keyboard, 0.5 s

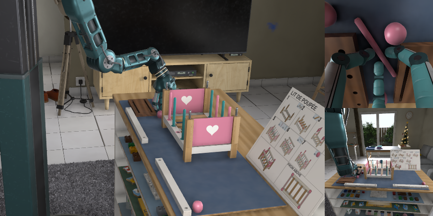R 36 770 1950, 0 100 0, -96 0 29, 21, tips 0 -17 152, 19 11 153, -16 9 153. Base. Camera 795, 1 36 93, 100 -4 0

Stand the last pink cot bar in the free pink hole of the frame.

> d1 x13 thumb 0 6 -1 index -3 -2 -1 middle 6 -3 -2
